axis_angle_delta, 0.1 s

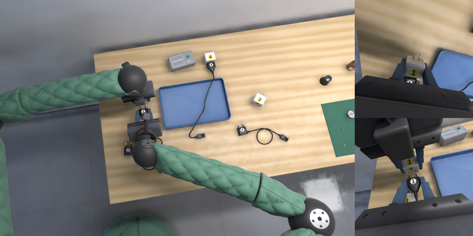R 696 215 62, 62 46 -64, 60 -80 1, 33. L 739 247 58, 0 0 -100, 60 -80 0, 39. Camera 544 4 1042, 19 9 -98, 44 -90 0

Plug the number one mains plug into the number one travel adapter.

right position: 0.6 0.4 0.0; gripper: 2.0
left position: 0.0 0.0 0.0; rotation: 0.24 0.17 0.96 0.1; gripper: 2.5
